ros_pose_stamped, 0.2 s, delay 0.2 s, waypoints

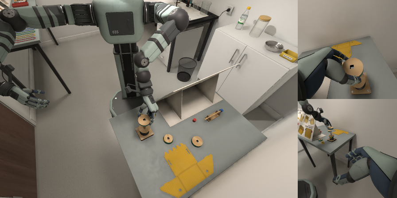R 476 -395 181, -37 60 -71, 86 51 -1, 63, tips 13 1 105, 17 77 106, 3 77 105, -11 77 103. L 633 77 140, 35 -37 -86, -72 -69 0, 38, tips 12 -4 105, 12 -70 105, 5 -38 53, -9 -35 47. Base. Camera 948 40 701, -61 10 -79, 13 99 2
right_pose: {position: {x: 0.4763, y: -0.3947, z: 0.1814}, orientation: {x: -0.459, y: -0.802, z: -0.186, w: 0.335}}
right_gripper: {position: 0.0634}
right_thumb: {thumb_x: 0.0130, thumb_y: 0.0010, thumb_z: 0.1050}
right_index: {index_x: 0.0175, index_y: 0.0771, index_z: 0.1057}
right_middle: {middle_x: 0.0035, middle_y: 0.0771, middle_z: 0.1054}
right_ring: {ring_x: -0.0111, ring_y: 0.0773, ring_z: 0.1025}
left_pose: {position: {x: 0.6333, y: 0.0768, z: 0.1395}, orientation: {x: 0.887, y: -0.379, z: 0.242, w: 0.104}}
left_gripper: {position: 0.0375}
left_thumb: {thumb_x: 0.0124, thumb_y: -0.0036, thumb_z: 0.1048}
left_index: {index_x: 0.0124, index_y: -0.0696, index_z: 0.1052}
left_middle: {middle_x: 0.0052, middle_y: -0.0379, middle_z: 0.0526}
left_ring: {ring_x: -0.0088, ring_y: -0.0353, ring_z: 0.0469}
base: {forward: 0.0000, left: 0.0000, turn_left: 0.000}

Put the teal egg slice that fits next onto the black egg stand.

right_pose: {position: {x: 0.4765, y: -0.3954, z: 0.1809}, orientation: {x: -0.459, y: -0.802, z: -0.186, w: 0.335}}
right_gripper: {position: 0.0636}
right_thumb: {thumb_x: 0.0130, thumb_y: 0.0011, thumb_z: 0.1050}
right_index: {index_x: 0.0174, index_y: 0.0772, index_z: 0.1057}
right_middle: {middle_x: 0.0036, middle_y: 0.0779, middle_z: 0.1055}
right_ring: {ring_x: -0.0110, ring_y: 0.0775, ring_z: 0.1025}
left_pose: {position: {x: 0.6309, y: 0.0758, z: 0.1298}, orientation: {x: 0.887, y: -0.381, z: 0.240, w: 0.104}}
left_gripper: {position: 0.0229}
left_thumb: {thumb_x: 0.0128, thumb_y: -0.0164, thumb_z: 0.1047}
left_index: {index_x: 0.0134, index_y: -0.0578, index_z: 0.1044}
left_middle: {middle_x: 0.0052, middle_y: -0.0380, middle_z: 0.0525}
left_ring: {ring_x: -0.0088, ring_y: -0.0350, ring_z: 0.0476}
base: {forward: 0.0003, left: 0.0001, turn_left: 0.000}
